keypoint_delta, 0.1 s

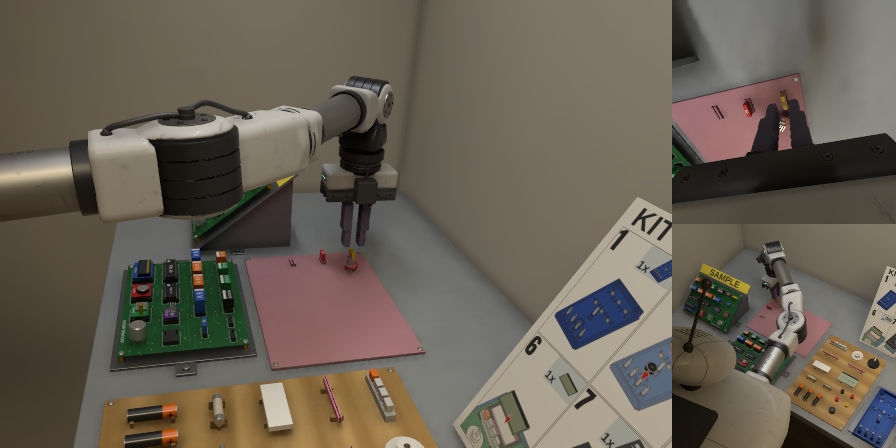R 58 396 828, 0 100 0, 97 0 26, 14. Camera 1293, 3 41 91, 100 -7 0

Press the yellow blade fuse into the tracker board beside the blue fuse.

R500503500500499500500499500
